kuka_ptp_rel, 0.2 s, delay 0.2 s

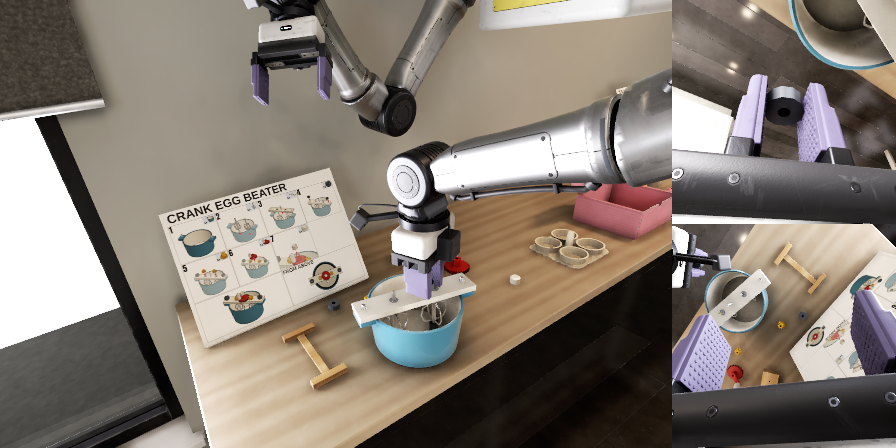R joints 34 -3 -17 110 29 -115 160, 524 -48 494, 27 42 -87, 83 -56 -1, 94. L joints 54 37 -94 101 -125 71 10, 417 158 215, 0 0 -100, -87 -49 0, 26. Torso joints 640. Base. Camera 679 558 555, -28 -85 -44, -93 36 -11

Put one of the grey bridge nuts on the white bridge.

R: PTP_REL {A1 0.11, A2 -0.04, A3 -0.01, A4 -0.14, A5 -0.02, A6 0.08, A7 -0.02}
L: PTP_REL {A1 0.08, A2 0.02, A3 0.03, A4 -0.08, A5 0.06, A6 0.00, A7 -0.11}
L: GRIP(0.0)
SET_base({forward -30.6, left -1.8, turn_left 2.80})
